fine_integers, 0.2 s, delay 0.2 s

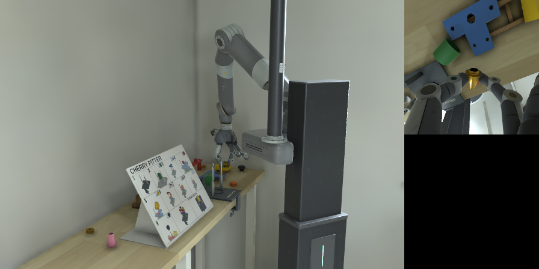R 532 35 110, 4 1 -100, 22 -97 0, 20, tips 0 -19 176, 30 125 157, 0 24 181, -30 125 157. Base. Camera -1246 993 654, 89 -42 -19, -43 -90 0
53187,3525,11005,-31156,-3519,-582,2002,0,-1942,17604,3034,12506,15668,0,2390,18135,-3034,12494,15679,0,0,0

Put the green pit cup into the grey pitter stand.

53815,1512,11517,-31083,4356,418,503,0,-1808,17600,3034,12669,15505,0,2106,17995,-3034,12661,15512,-1,0,5
